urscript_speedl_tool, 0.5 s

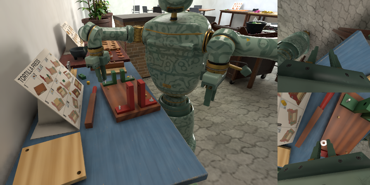R -187 330 700, 5 100 1, 51 -3 86, 20. L 257 340 505, 0 100 0, -65 0 -76, 36. Base. Camera 483, -2 51 86, 100 3 0

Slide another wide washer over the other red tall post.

speedl(in_tool([-0.196, -0.103, 0.069, -0.06, 0.00, -0.72]), a=5) # right
rq_move(215) # right
speedl(in_tool([0.000, 0.000, 0.000, 0.00, 0.00, 0.00]), a=5) # left
rq_move(172) # left
set_base([0.000, 0.000, 0.000])
